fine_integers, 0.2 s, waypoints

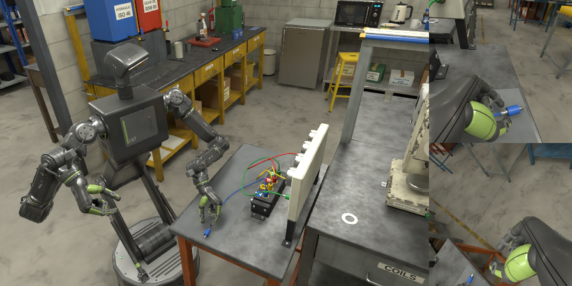R 442 -299 285, 39 77 -51, 64 -62 -44, 10, tips 15 29 125, 15 65 125, 7 43 74, -10 40 66, -21 39 59. L 517 3 40, 28 -59 -76, -90 -44 2, 10, tips 15 -29 124, 15 -65 125, 6 -44 74, -10 -40 66, -22 -39 59. Base. Camera 1182 -529 947, -63 56 -54, 68 74 -3
44174,-29946,28497,-21515,-6146,-8674,983,1526,2913,12470,1500,6459,12525,670,4333,7404,-962,4045,6560,-2138,3941,5910,51665,294,3973,22389,-13807,8219,1017,1534,-2933,12392,1524,-6535,12531,591,-4364,7390,-994,-4031,6571,-2175,-3948,5933,0,0,0

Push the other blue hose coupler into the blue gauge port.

44163,-29961,28490,-21516,-6145,-8668,934,1538,2922,12471,1475,6435,12521,665,4342,7423,-965,4060,6563,-2130,3953,5918,51822,376,3746,22397,-13774,8219,960,1470,-2979,12376,1507,-6504,12523,577,-4387,7409,-995,-4031,6579,-2159,-3949,5942,4,1,-1
